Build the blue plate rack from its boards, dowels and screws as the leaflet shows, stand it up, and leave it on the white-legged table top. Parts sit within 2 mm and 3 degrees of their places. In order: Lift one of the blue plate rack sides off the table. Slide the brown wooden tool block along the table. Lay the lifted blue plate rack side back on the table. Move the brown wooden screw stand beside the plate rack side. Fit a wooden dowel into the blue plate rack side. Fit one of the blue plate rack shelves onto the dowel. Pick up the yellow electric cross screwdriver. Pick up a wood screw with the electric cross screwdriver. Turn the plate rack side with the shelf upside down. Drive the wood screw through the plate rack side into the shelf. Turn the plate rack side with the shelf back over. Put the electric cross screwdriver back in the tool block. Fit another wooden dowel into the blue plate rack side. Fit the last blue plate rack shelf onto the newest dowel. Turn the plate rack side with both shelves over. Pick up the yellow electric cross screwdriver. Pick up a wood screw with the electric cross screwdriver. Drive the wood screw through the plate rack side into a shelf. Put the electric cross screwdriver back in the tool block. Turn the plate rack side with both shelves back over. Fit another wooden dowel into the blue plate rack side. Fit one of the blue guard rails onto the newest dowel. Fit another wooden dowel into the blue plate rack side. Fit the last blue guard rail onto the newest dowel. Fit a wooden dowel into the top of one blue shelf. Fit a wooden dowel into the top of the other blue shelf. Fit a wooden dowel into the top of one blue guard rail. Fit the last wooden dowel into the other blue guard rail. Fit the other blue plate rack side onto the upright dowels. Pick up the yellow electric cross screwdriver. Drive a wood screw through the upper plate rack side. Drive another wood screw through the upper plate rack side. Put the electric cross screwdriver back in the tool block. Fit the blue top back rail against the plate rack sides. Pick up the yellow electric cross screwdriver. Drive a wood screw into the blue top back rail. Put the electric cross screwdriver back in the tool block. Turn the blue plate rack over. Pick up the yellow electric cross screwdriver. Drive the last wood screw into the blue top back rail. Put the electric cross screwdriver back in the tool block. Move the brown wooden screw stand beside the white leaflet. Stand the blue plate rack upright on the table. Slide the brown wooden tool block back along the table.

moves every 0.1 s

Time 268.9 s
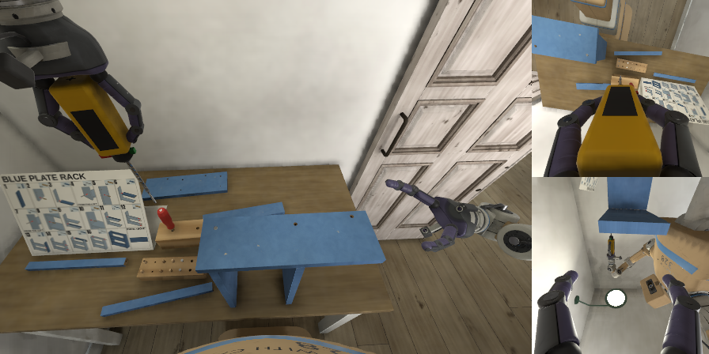C548 R572592308404472493507500400126t500429646i500572646e633570255 L443551316501600498403501475035t500526645i500475646e409483272

L499497498
hold
hold
hold
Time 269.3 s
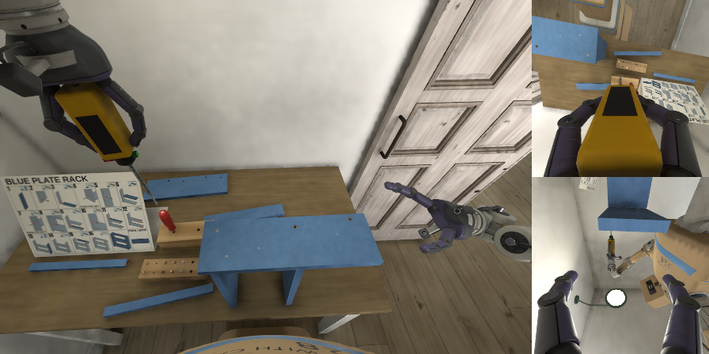C548 R572593308404472493507500400126t500429646i500572646e633571256 L443553316501600498403501475035t500526645i500475646e409484273

hold
B497496496
B490488488
B481479479
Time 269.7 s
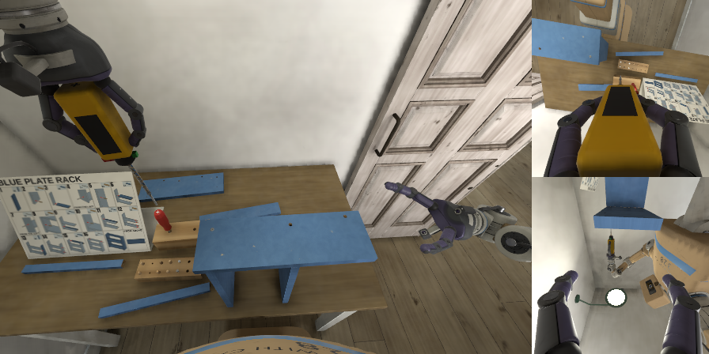C549 R573593308404472493507500400126t500429646i500572646e635571254 L443553315502600498403501475035t500526645i500475646e411484271

B476473472
B474472471
B478475475
B485483483
